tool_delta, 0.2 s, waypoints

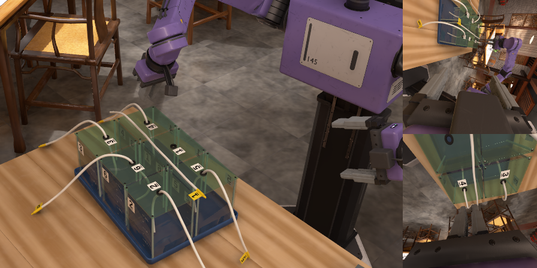R -103 714 1156, -26 90 35, -81 -1 -59, 14. L 310 612 818, -65 44 62, -27 -89 36, 94. Camera 966, 3 59 81, 100 -5 0

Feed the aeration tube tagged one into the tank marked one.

R539523508501536504500 L501500501
